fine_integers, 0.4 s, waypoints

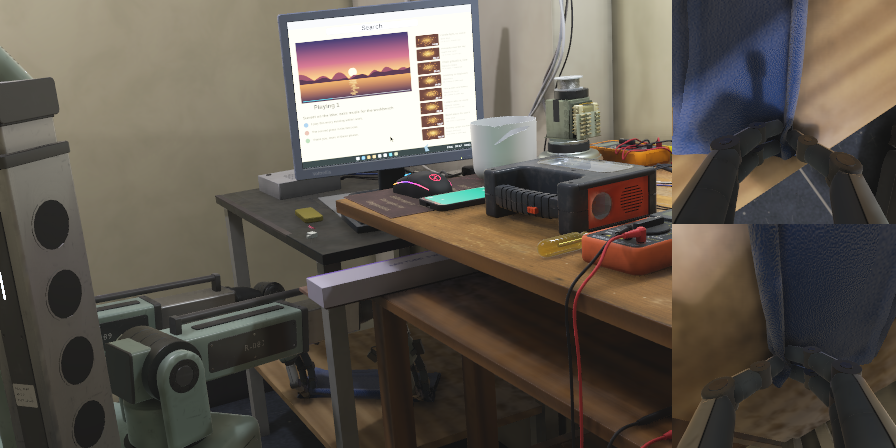R 585 -458 236, 20 -21 -96, 98 12 17, 0, tips 0 -8 142, 12 8 143, -12 9 144. L 556 -192 238, 9 -23 -97, -99 -12 -6, 4, tips 0 11 146, 12 -9 147, -12 -10 145. Camera -969 -948 1033, 90 38 -23, 36 -93 -10
58493,-45800,23579,19139,21099,-402,0,0,-829,14160,1152,790,14319,-1152,921,14440,55624,-19198,23811,22369,-20069,3385,369,0,1135,14630,1152,-907,14693,-1151,-982,14451

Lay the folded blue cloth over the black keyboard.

58733,-45763,23190,19172,21105,-448,0,0,399,13632,1151,-221,14014,-1151,-148,14031,55735,-19178,23420,22375,-20030,3293,0,0,-1243,13341,1151,1184,13814,-1151,385,13960
